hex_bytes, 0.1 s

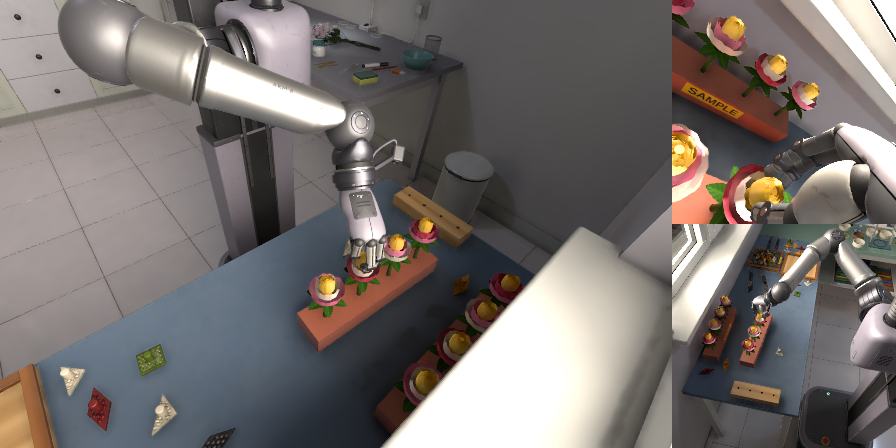R 71 403 340, 1 100 0, 26 0 -97, 20, tips 12 22 105, 21 53 106, 5 54 106, -9 36 47. Base. Camera 549, 4 70 71, 100 -6 0

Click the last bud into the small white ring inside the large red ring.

800800800800800800AF57FF7EA801801813800800813800800800800800800800
